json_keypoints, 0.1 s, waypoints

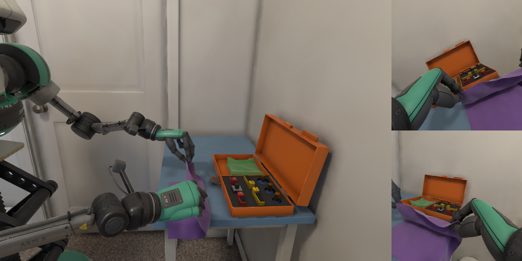R 645 -191 840, 44 58 -69, 86 -3 51, 0, tips 15 37 125, 24 49 125, 8 49 127, -10 43 56, -22 42 51. L 647 17 857, 49 -27 -83, -86 3 -52, 0, tips 14 -36 125, 23 -47 125, 7 -48 126, -10 -43 56, -22 -42 51. Base. Camera 581 -645 1175, 12 94 -31, 99 -12 3
{"right": {"points": [593.1, -260.3, 922.5, 636.7, -190.7, 834.5, 653.9, -191.3, 844.8], "thumb": [15.5, 37.2, 125.4], "index": [24.3, 48.8, 125.3], "middle": [7.9, 48.8, 126.7], "ring": [-10.0, 42.8, 55.9], "little": [-21.8, 41.8, 50.5]}, "left": {"points": [588.2, 49.6, 956.6, 638.5, 17.1, 852.1, 655.6, 16.4, 862.4], "thumb": [14.4, -36.1, 125.3], "index": [23.4, -47.1, 124.7], "middle": [6.8, -47.5, 126.0], "ring": [-10.4, -43.1, 55.6], "little": [-22.0, -41.9, 50.8]}, "base": [0.0, 0.0, 0.000]}

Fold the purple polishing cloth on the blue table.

{"right": {"points": [569.2, -262.9, 906.9, 618.6, -190.5, 824.4, 635.0, -191.1, 836.1], "thumb": [16.0, 51.5, 120.8], "index": [22.5, 43.8, 123.5], "middle": [6.0, 41.5, 122.9], "ring": [-10.2, 43.0, 55.9], "little": [-21.4, 41.8, 50.4]}, "left": {"points": [559.7, 50.2, 940.0, 619.3, 17.8, 840.4, 635.4, 17.4, 852.3], "thumb": [16.4, -50.7, 120.7], "index": [22.5, -42.8, 123.1], "middle": [5.7, -41.2, 122.8], "ring": [-10.6, -43.4, 55.4], "little": [-21.6, -41.8, 50.8]}, "base": [-0.3, 0.0, 0.000]}
